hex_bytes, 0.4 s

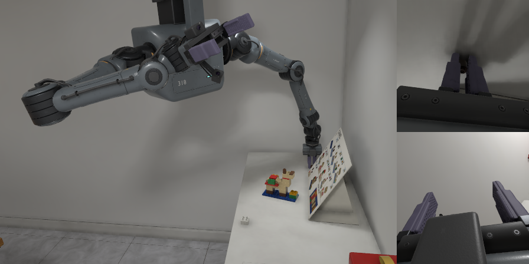R 58 40 656, 56 -23 -80, -71 36 -60, 94. L 541 829 1601, 0 100 0, 97 0 -23, 15. Base. Camera 848, -3 34 94, 100 10 0

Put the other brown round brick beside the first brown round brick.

8008008008008008000007E97F975D800800800FEF800800800
